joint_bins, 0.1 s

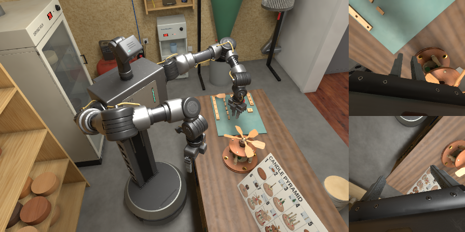R joints 124 4 -110 89 -73 34 160, 520 -45 421, 0 0 -100, -26 97 0, 110. L joints 106 71 -124 112 -71 -3 29, 406 490 195, 1 1 -100, 98 -18 1, 21. Torso joints 837. Base. Camera 867 -446 1219, -53 47 -71, 72 69 -8

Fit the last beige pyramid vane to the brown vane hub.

128 128 128 128 128 128 128 255 128 142 128 131 126 124 123 48 128 128 128 128
